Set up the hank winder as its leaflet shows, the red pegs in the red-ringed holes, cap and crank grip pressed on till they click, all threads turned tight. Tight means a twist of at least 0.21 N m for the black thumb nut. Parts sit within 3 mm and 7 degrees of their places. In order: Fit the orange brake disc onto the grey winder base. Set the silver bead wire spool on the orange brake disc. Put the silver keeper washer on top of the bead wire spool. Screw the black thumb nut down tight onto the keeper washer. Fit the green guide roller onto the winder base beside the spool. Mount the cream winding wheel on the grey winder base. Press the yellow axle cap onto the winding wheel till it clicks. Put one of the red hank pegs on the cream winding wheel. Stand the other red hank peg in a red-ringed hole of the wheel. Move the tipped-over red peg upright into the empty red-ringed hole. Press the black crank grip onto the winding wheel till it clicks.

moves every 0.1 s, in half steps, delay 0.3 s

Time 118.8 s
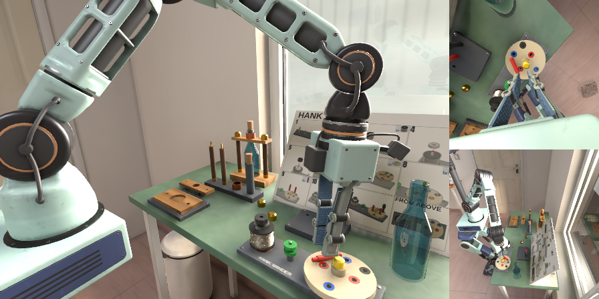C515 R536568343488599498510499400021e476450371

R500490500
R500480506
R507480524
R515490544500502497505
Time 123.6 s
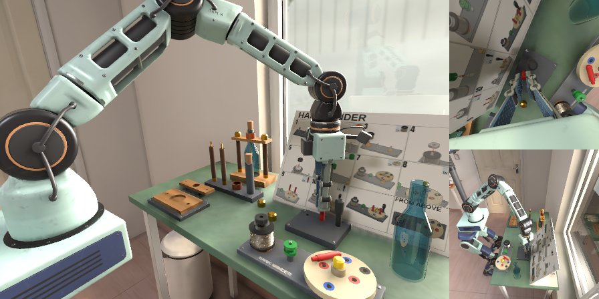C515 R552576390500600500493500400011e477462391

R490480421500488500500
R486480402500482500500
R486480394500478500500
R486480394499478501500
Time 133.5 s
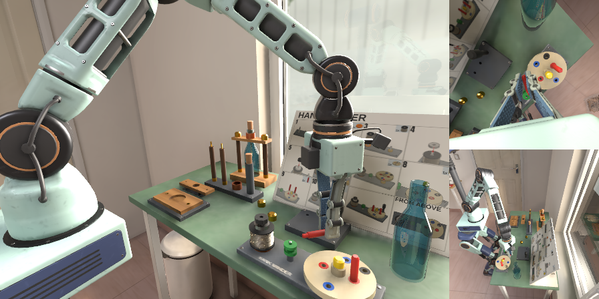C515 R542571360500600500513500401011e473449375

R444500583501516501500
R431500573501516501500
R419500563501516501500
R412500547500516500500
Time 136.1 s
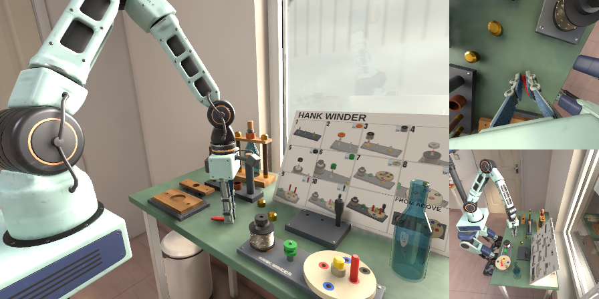C515 R494588401500600500475500403011e446445395

hold
hold
R500500500500500500515
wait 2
R501500501
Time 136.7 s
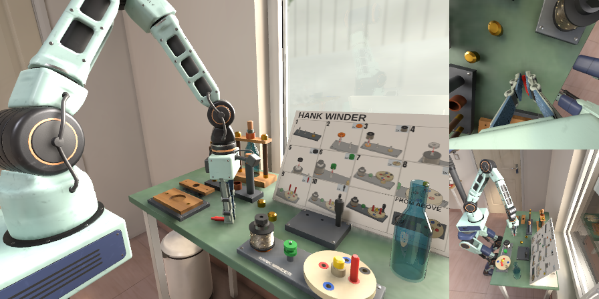C515 R494588401500600499475499403011e446445395

hold
R500500500
hold
hold
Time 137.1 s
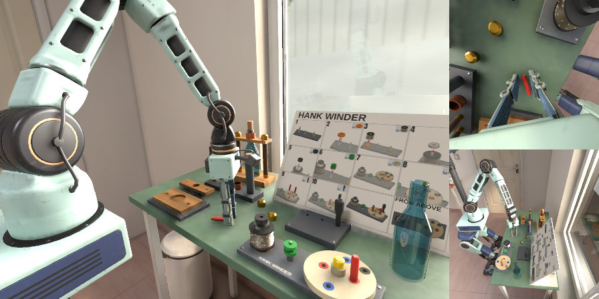C515 R494588401500600499475500403026e446445395

hold
R500492500503500506500
R500482500503500511500
R501484499505498520500
R500490500508498528500
R501492499508500534500
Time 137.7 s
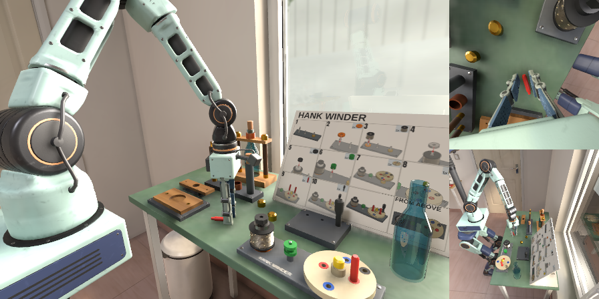C515 R494587401498600501475500403026e447444395

R500492500509500535500
R500494500509500535500
R500494500508500534500
R500494500509500533500
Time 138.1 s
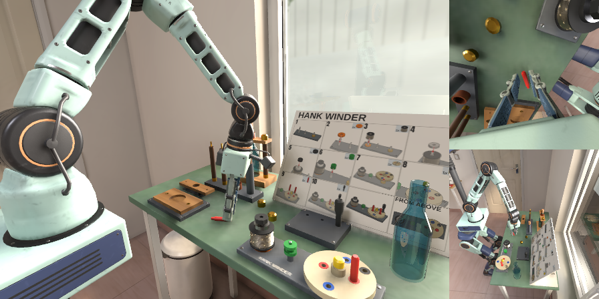C515 R494584401476597505476500403026e455447393

R500494500509500533500
R500492500509500535500
R499492499509500535500
R499494499509500533500
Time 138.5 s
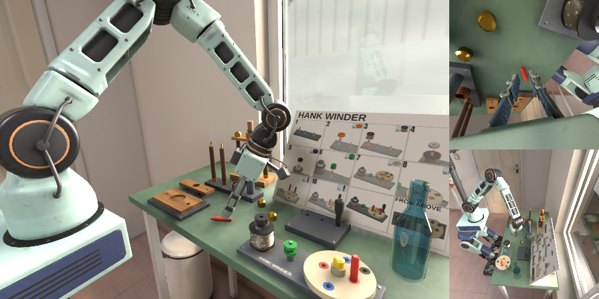C515 R494583401453587512476500403026e468454392

R500492500509500533500
R501490501508498531500
R501490499507500527500
R501498499504500516500
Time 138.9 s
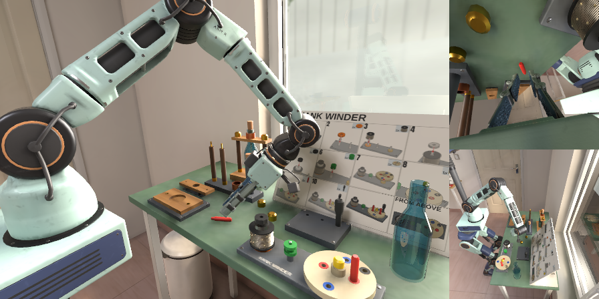C515 R494581401432571517476500403026e481465390

R501508499
R500510500
R500508500
hold
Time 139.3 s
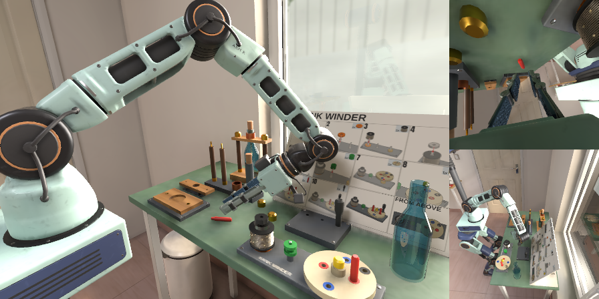C515 R494580401421558519477500403026e489475388

hold
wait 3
R501512501
R501522501
R501524501
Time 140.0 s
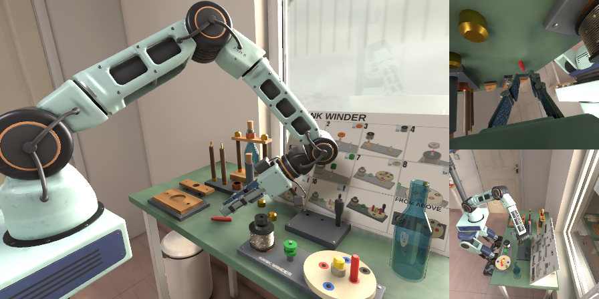C515 R494581401421559519477500403026e489476388

R500518500
R500512500
R500508500
hold
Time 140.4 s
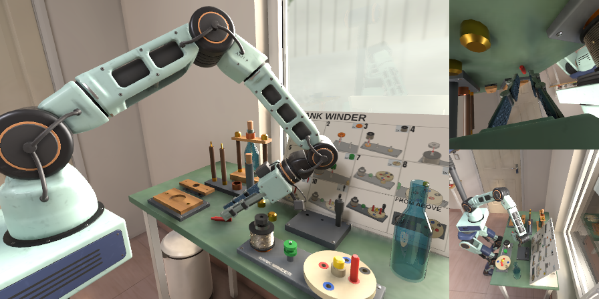C515 R494585401421559519477500403026e491479388

hold
hold
hold
R499502499
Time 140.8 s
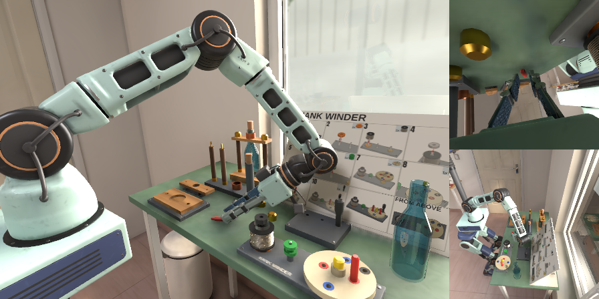C515 R494586401421559519477500403026e491480388

R499504499
R499504499
R500504500
hold
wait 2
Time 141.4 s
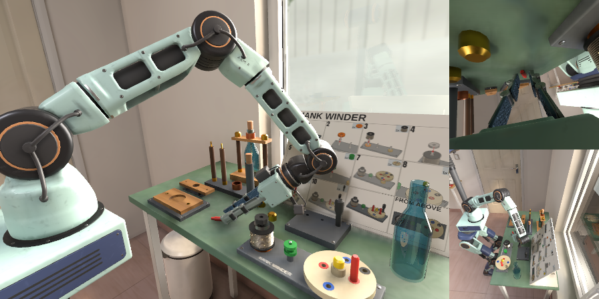C515 R494587401421559519477500403026e491480388

hold
R500500500499500501482
hold
hold
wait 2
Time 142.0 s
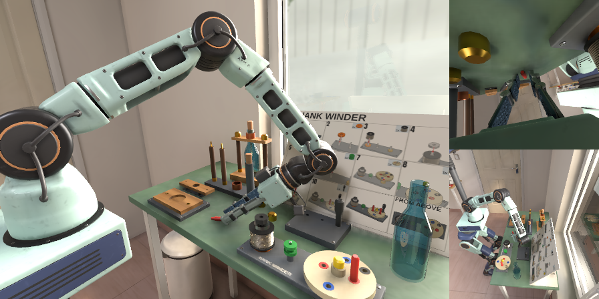C515 R494587401421559519477500403023e492481388

R500500500501500499496
hold
R500500500500500500500
hold
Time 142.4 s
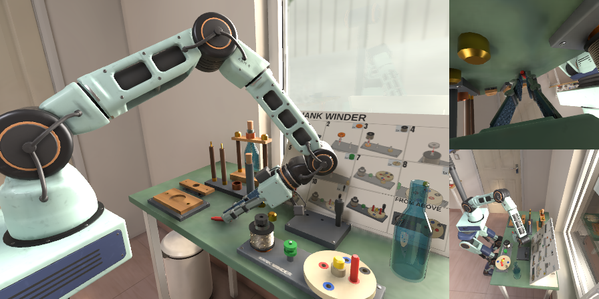C515 R494587401421558518477500403011e492481388

hold
R500482500
R503464500e486476503
R516460493497502494500
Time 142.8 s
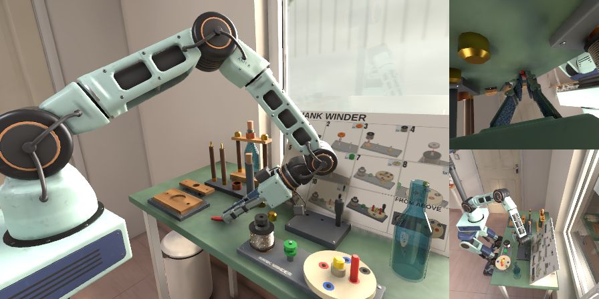C515 R494587401421559519477500403011e492481388

R531466489497504489500
R547476482495510480500
R555482479492514472500
R557486478489514469500
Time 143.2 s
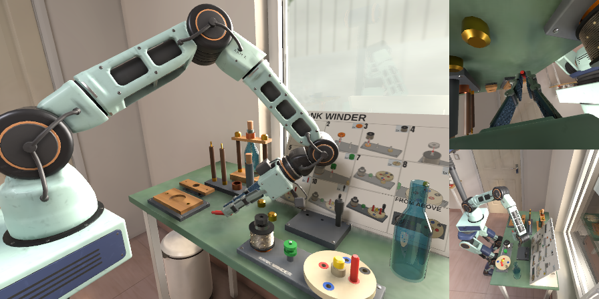C515 R496581401422560519476500403011e489476388

R551490481489514469500
R550490482488514470500
R546490481488514470500
R544490479486514469500
